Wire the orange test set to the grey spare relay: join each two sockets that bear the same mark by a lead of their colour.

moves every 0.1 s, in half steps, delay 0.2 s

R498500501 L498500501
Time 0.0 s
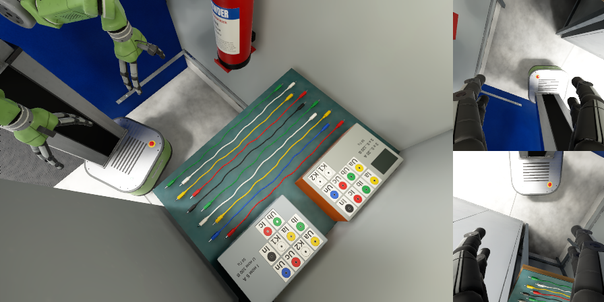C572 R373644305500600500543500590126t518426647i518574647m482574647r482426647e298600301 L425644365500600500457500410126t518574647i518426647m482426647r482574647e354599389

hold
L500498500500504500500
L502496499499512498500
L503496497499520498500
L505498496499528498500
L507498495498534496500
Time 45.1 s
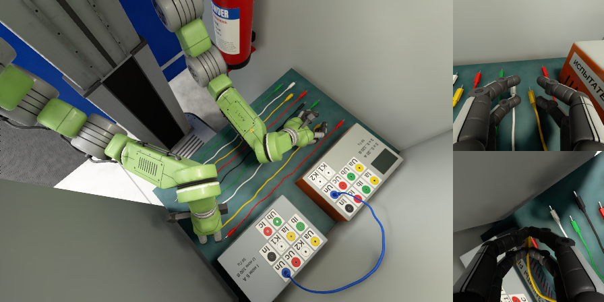C572 R478658241498593463480536591000t518497645i518506647m482506646r482491645e413621298 L566673325573547549555500417021t518518646i518481647m482482647r482519647e477634357

L503526497500496500500t500498500i500502500m500501500r500498500
L501524502t500495498i500508497m500509496r500492497
L500512500t500489495i500516493m500516492r500484493
L498508501t500502501i500497501m500496501r500503501
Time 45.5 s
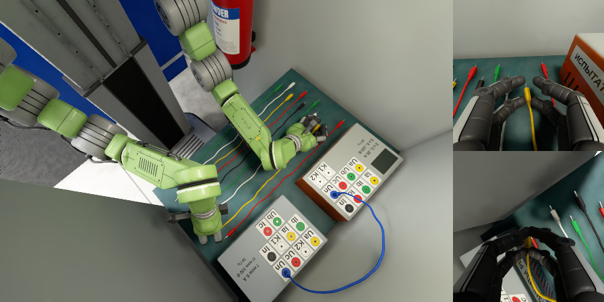C572 R478658241498593463480536591000t518497645i518506647m482506646r482491645e413621298 L568678324571547553560501420007t518512645i518489645m482490645r482511644e480632353

L498508501m500492504r500506503
Lt500502503i500497504m500494503r500506503
Li500501502r500504502
R500500500 L498504504t500496500
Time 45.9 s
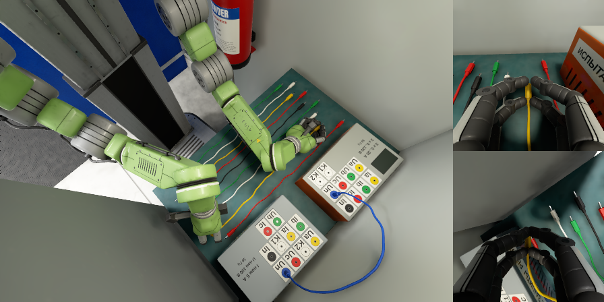C572 R478658241498593463480536591000t518497645i518506647m482506646r482491645e413621298 L568680323571546553560500420006t518512645i518490645m482490645r482510645e481631352

Lt500495500i500505500
Li500505500
Lt500496500i500505500
Lt500497498i500506497m500504499r500496499
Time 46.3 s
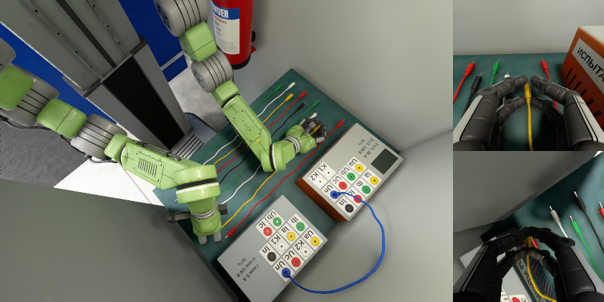C572 R478658241498593463480536591000t518497645i518506647m482506646r482491645e413621298 L568680323571547553560500420002t518509646i518491647m482489645r482511645e481631352

Lt500483491i500524486m500523489r500477489
Lt500478487i500532479m500531483r500469483
L500504503t500485492i500522487m500520490r500480490
Lt500474483i500537472m500535476r500465476
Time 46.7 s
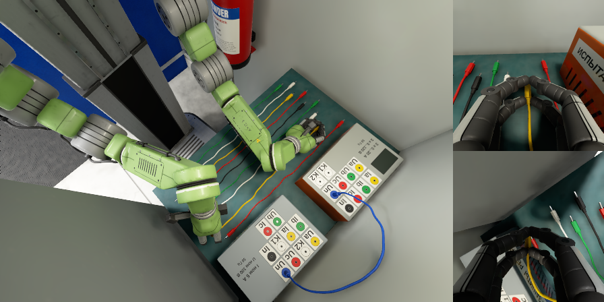C572 R478658241498593463480536591000t518497645i518506647m482506646r482491645e413621298 L568680323571547553560500420000t518506646i518495646m482491645r482509645e481632352

Lt500463470i500548452m500547457r500453457
hold
Lt500464471
hold
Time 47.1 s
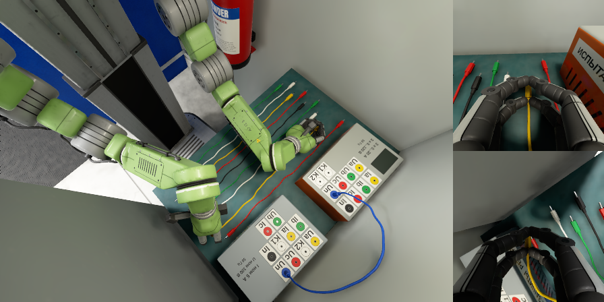C572 R478658241498593463480536591000t518497645i518506647m482506646r482491645e413621298 L568680323571547553560500420000t518504645i518495645m482492645r482508645e481631352

Lt500465472
R500496503 L498498504496500501500i500548453
R501490504499500498500 L499486506486500501500
R502484506 L502472506477500503500
R501478507500502497500 L502460506468500505500
R501476507 L502454506465498508500
